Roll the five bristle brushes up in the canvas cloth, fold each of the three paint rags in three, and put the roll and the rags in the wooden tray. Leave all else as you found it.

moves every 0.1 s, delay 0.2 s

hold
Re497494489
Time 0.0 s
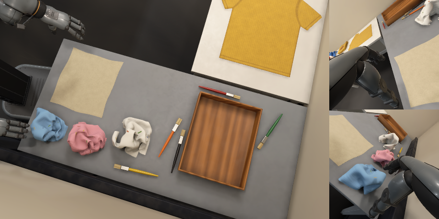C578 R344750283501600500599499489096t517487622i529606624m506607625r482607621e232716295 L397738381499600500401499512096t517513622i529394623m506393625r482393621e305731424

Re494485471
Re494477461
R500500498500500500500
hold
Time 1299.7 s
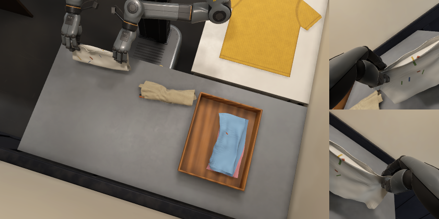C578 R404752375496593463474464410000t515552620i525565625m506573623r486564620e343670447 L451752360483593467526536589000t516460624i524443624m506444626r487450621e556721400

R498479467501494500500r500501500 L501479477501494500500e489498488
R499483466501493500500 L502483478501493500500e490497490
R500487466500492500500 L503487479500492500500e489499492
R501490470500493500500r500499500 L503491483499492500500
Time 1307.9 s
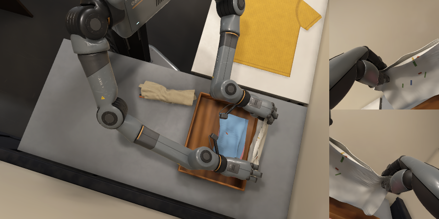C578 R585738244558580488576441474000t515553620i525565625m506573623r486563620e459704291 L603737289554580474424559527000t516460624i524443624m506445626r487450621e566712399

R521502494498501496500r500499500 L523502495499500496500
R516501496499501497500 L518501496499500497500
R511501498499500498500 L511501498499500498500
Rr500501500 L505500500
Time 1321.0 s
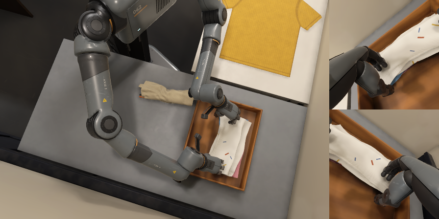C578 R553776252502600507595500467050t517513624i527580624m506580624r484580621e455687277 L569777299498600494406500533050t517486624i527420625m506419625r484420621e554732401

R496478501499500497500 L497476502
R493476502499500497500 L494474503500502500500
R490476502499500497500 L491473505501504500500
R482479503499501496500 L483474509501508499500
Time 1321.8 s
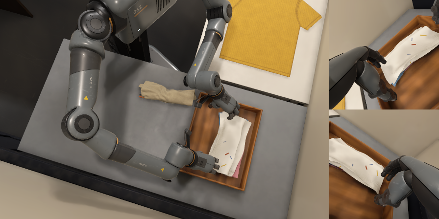C578 R544759253512599502593490465050t517513624i527580624m506580624r484580621e441674275 L560757303498600495412500547077t517500624i528407625m506407625r483407621e558731403

R472496502499504497500e482480505 L474494514502516500500
R474499502500504499500e485482505 L475498513501516500500
R474500502500504499500e486485505 L475500513501516500500
R474500503500504499500 L475500513501516500500
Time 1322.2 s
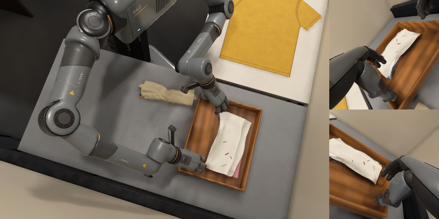C578 R531756254517599500591484461050t517513624i527580624m506580624r484580621e430664277 L548752310499600498426500567077t517500624i528407625m506407625r483407621e561731408

R474500503499504499500 L474501514501516499500
R474500502499503499500e481493508 L474500513500516499500
R474500502499503499500e474500510 L476500513500516500500
R473501502500504499500 L475500513501516500500
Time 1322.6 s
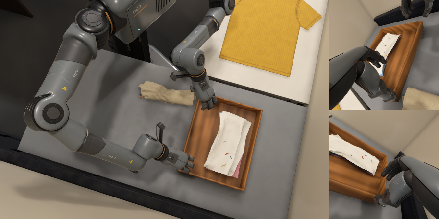C578 R519756254519598498588482456050t517513624i527580624m506580624r484580621e425656279 L537752316499600499444501583077t517500624i528407625m506407625r483407621e562731414

R473500501500504499500 L475501513501516500500
R473501501499504499500 L475502513501517500500
R474501502499504499500e476502513 L476503513501516500500
R475502502500505499500e478503513 L477505512501516500500
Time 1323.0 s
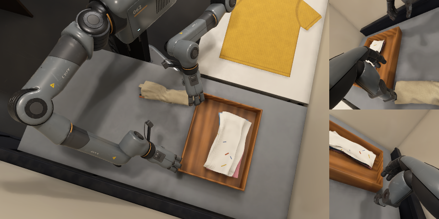C578 R507756254520598496585480451050t517513624i527580624m506580624r484580621e414656284 L526753321500600500467500594077t517500624i528407625m506407625r483407621e564732418

R474503502499505499500e482500512 L477507511500516500500e506496505
R475503502499504499500 L477507511500516500500
R475503501499505499500 L478507511501516501500
R476503501500505499500 L478507510501516501500
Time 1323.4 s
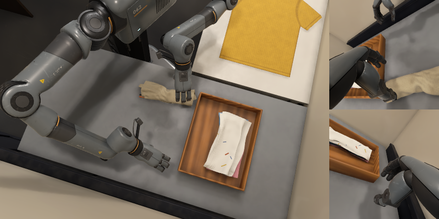C578 R496757255522597493581478445050t517513624i527580624m506580624r484580621e404657289 L515755326501600500491500600077t517500624i528407625m506407625r483407621e566730421

R477503502500504499500 L479507510500515500500
R481502501500503500500 L484506508500512500500
R487502501500503500500 L489504505500508501500
R494501500 L494501502500504501500
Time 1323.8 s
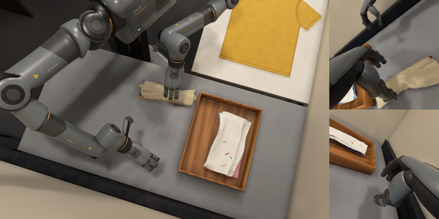C578 R486758256523597491576476440050t517513624i527580624m506580624r484580621e399655294 L506758331501600500514500599077t517500624i528407625m506407625r483407621e567729422

hold
L500500500
hold
L500501500
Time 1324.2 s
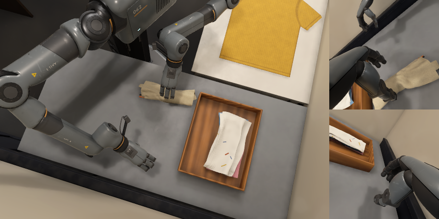C578 R483758256523597490575476439050t517513624i527580624m506580624r484580621e398654295 L504759331500600500520500598077t517500624i528407625m506407625r483407621e567729422

L500506499
L501512498
L501520495
L501527493
L500530493
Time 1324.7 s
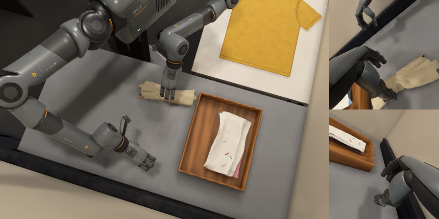C578 R483758256523597491575476439050t517513624i527580624m506580624r484580621e398654295 L504761331500600500520500598077t517500624i528407625m506407625r483407621e567730422

L500529494e496503500
L501526495
L501522496
L500518498
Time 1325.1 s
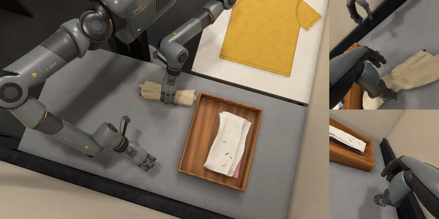C578 R484758256523597491575476439050t517513624i527580624m506580624r484580621e398654295 L504774328500600501520499598077t517500624i528407625m506407625r483407621e565731423

L500515499
L500514500
L500514500
L500511500
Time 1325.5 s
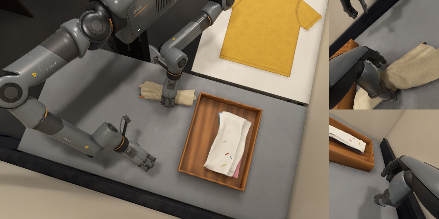C578 R484758256523597491575476439050t517513624i527580624m506580624r484580621e398654295 L504782327500600501520500598077t517500624i528407625m506407625r483407621e563733423

L500507500
hold
hold
Lt500501500i500499500
